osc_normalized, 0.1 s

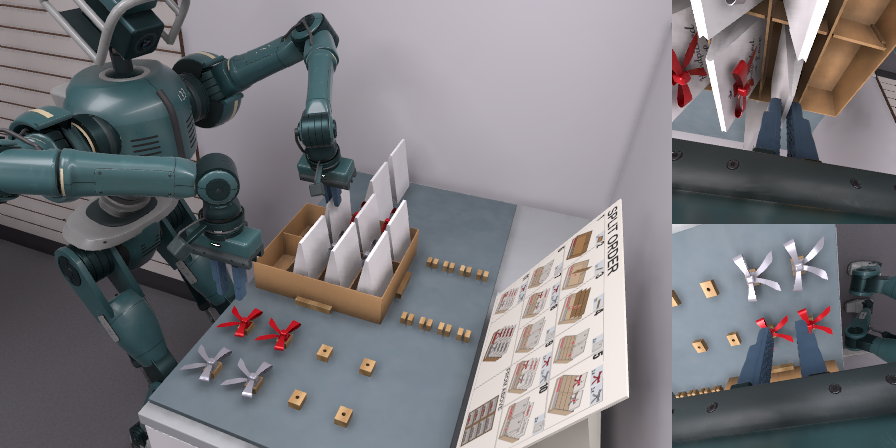R 481 -234 189, 1 0 -100, -99 -12 -1, 24. L 461 135 168, -4 37 -93, -99 -12 -1, 8. Base. Camera 971 -744 778, -41 72 -55, 86 50 1

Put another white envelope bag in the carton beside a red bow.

[0.000, 0.000, 0.000, 0.000, 0.000, 0.000, 0.56, 0.000, 0.002, -0.027, -0.002, -0.005, 0.000, 0.88, 0.000, 0.000, 0.000]
